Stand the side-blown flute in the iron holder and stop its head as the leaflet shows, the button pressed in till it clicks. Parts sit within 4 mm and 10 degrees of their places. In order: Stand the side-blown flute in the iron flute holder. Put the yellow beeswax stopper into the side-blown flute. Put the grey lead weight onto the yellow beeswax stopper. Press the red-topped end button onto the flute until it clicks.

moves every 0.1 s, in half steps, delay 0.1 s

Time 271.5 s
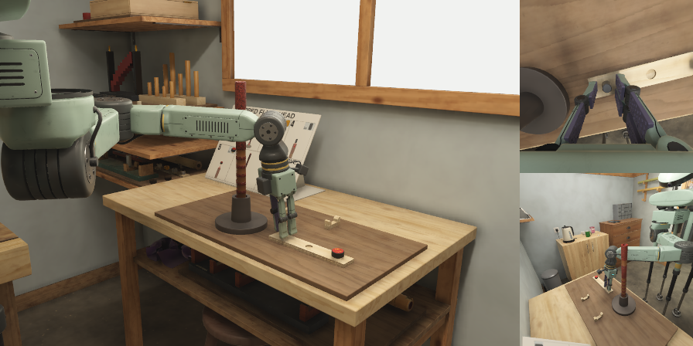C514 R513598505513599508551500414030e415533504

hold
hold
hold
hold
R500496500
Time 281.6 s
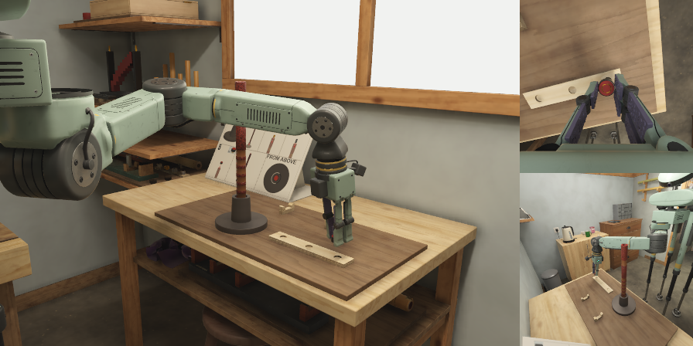C514 R541588478513599508551500414026e447523500

R482392516
R479388522
R476392524
R472398531
R466400534
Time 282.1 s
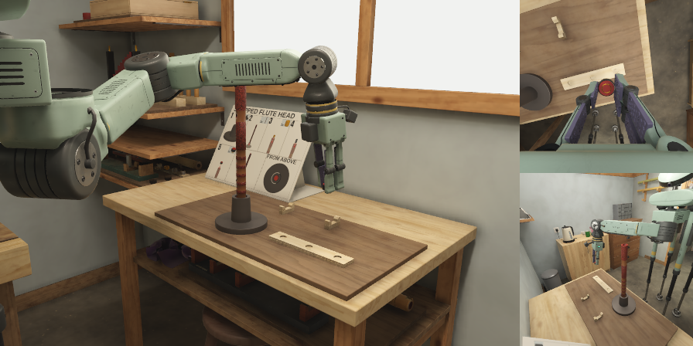C514 R535560483514599508551500414026e440510498

R459404541
R454406545e459472494
R450412552
R447418554
R445420556
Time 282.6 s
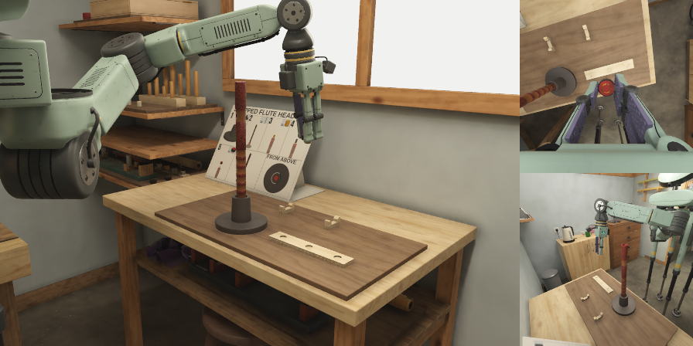C514 R524536495514599508551500414026e430501496

R444420554
R444420557
R444422557
R442422558
R441422557
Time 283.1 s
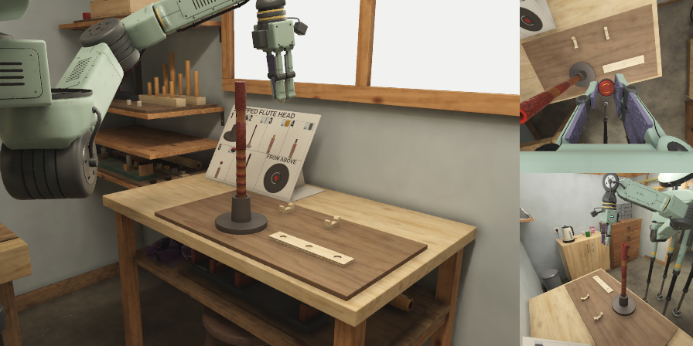C514 R508513511514599508551500414026e420493493

R439440558
R439460561
R439484561
R442498558
R450506549
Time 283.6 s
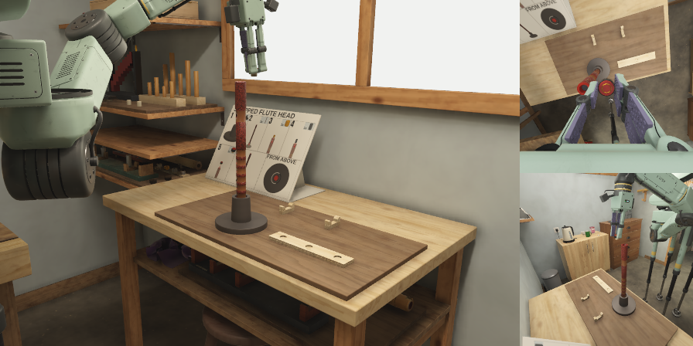C514 R493503525513599508551500414026e415491491

R462506538
R481504520
R493500507
R500500500
hold
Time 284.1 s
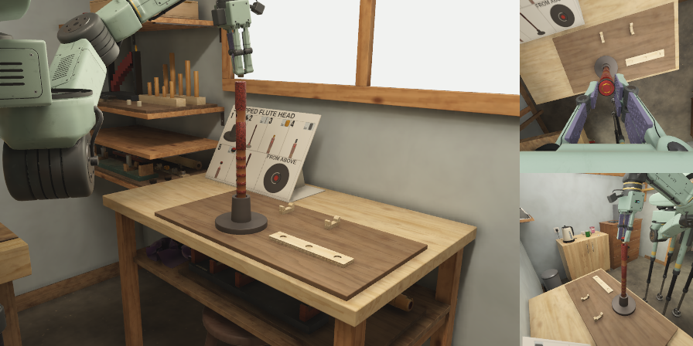C514 R487504531513599508551500414026e411492492

hold
R500500500
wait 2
R499508499
R497516500
R497520500
R500520500
R500522500
